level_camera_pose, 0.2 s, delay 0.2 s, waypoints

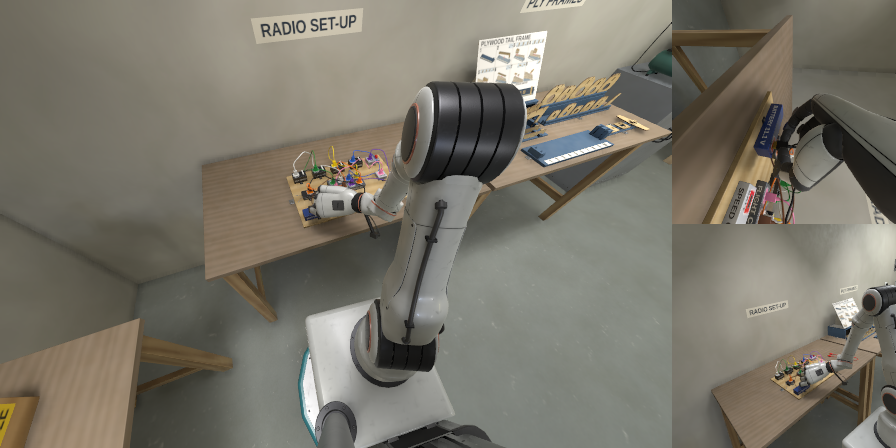R -46 658 583, -25 58 77, -96 -7 -25, 1, tips 24 51 154, 29 82 156, 9 64 89, -15 61 79, -32 60 72. Base. Camera 715, 0 81 58, 100 0 0
R489665396475558577404493475001t500500500i500500500m500500500r500500500l500500500 B500500500

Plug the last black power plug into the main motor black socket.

R489663396475558577404493474000t504515494i500483490m500500499r500501500l500501499
